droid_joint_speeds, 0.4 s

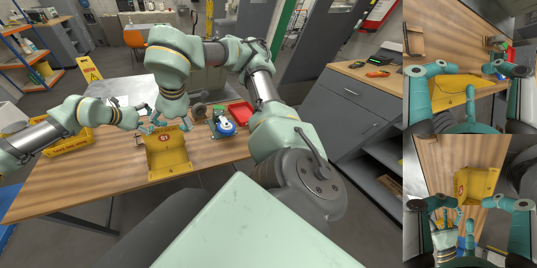R joints 103 50 -75 138 -134 134 90, 387 -230 1098, 31 -10 -95, -56 78 -27, 47, tips 0 -32 132, 27 15 133, -27 16 133. L joints 88 6 -89 82 -109 53 -9, 554 -199 1013, 20 -68 -71, 21 -67 71, 47, tips 0 31 133, 27 -16 133, -28 -15 133. Torso joints 371. Base. Head -45 47. Camera 82 -57 1405, 48 -48 -73, -70 -71 0

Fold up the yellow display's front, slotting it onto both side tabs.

[-0.07, -0.73, -0.40, -0.15, -0.15, 0.05, 0.19, 0.67, 0.000, 0.000, 0.000, 0.000, 0.000, 0.000, 0.000, 0.000, 0.000, 0.00, 0.00, 0.00, 0.00, -0.01, 0.00, 0.01, 0.62, 0.000, 0.000, 0.000, 0.000, 0.000, 0.000, 0.001, 0.003, 0.001, 0.001, 0.000, 0.000, 0.000, 0.00, 0.00]
